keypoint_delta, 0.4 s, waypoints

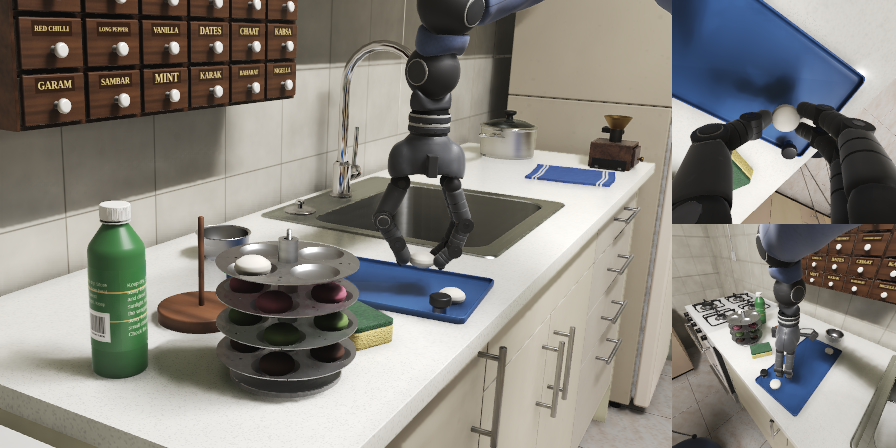R 138 326 1102, 0 100 0, 100 0 6, 30, tips 0 -26 176, 15 26 178, -15 26 178. Camera 1307, 1 25 97, 100 -4 0

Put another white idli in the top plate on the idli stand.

R428416385513500500485501495t500508498i500494499m500493498
